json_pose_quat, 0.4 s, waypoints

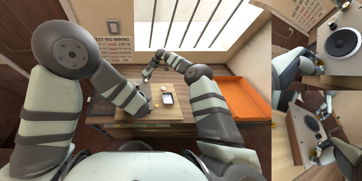R 575 -78 125, 1 1 -100, -52 85 0, 10, tips 12 24 104, 13 56 105, 5 38 53, -8 35 47. L 380 56 125, 0 1 -100, -83 -56 0, 10, tips 13 -23 104, 14 -55 105, 5 -38 52, -8 -36 47. Base. Head 0 55. Camera 128 1 636, 57 0 -82, 0 -100 0
{"right": {"position": [0.575, -0.078, 0.125], "rotation": [0.006, -0.270, 0.963, 0.002], "gripper": 0.010, "thumb": [0.012, 0.024, 0.104], "index": [0.013, 0.056, 0.105], "middle": [0.005, 0.038, 0.053], "ring": [-0.008, 0.035, 0.047]}, "left": {"position": [0.380, 0.056, 0.125], "rotation": [0.004, -0.883, 0.469, 0.003], "gripper": 0.010, "thumb": [0.013, -0.023, 0.104], "index": [0.014, -0.055, 0.105], "middle": [0.005, -0.038, 0.052], "ring": [-0.008, -0.036, 0.047]}, "base": [0.000, 0.000, 0.000], "head": [0.002, 0.960]}

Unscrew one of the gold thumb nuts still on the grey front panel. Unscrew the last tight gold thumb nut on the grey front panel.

{"right": {"rotation": [0.005, -0.171, 0.985, 0.002], "gripper": 0.011, "thumb": [0.012, 0.023, 0.104], "index": [0.013, 0.057, 0.105], "ring": [-0.008, 0.035, 0.048]}, "left": {"position": [0.379, 0.054, 0.125], "rotation": [0.002, -0.835, 0.550, 0.003], "gripper": 0.011, "thumb": [0.013, -0.022, 0.104], "index": [0.015, -0.055, 0.105], "ring": [-0.008, -0.036, 0.046]}}
